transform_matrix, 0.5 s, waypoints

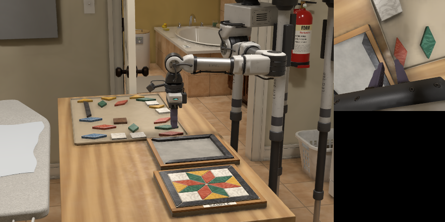R 650 244 64, 0 1 -100, -35 -94 -1, 26. Base. Camera 1436 1832 655, -41 -86 -29, -90 43 0
matrix: 0.936 -0.352 0.000 0.650 -0.352 -0.936 0.007 0.244 -0.002 -0.007 -1.000 0.064; gripper: 0.026
base: 0.000 0.000 0.000

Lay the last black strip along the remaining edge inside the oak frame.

matrix: 0.639 -0.769 0.000 0.715 -0.769 -0.639 0.002 0.060 -0.001 -0.001 -1.000 0.087; gripper: 0.031
